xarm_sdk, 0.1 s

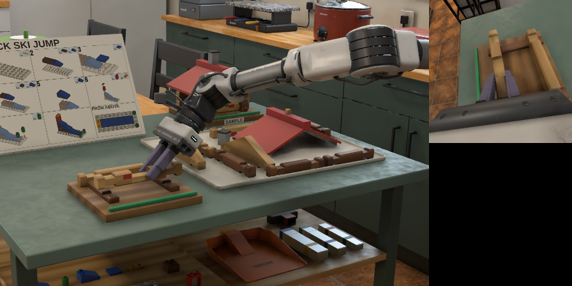R 712 557 62, 20 68 -71, 96 -28 0, 21. Base. Camera -326 1529 545, 63 -72 -28, -75 -67 2
arm.set_servo_cartesian([712.0, 557.4, 62.2, -179.8, -44.9, 73.5])
arm.set_gripper_position(164)
base.move(0.0, 0.0, 0.0)

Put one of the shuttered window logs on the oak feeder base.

arm.set_servo_cartesian([711.7, 556.4, 55.2, -180.5, -44.9, 74.5])
arm.set_gripper_position(0)
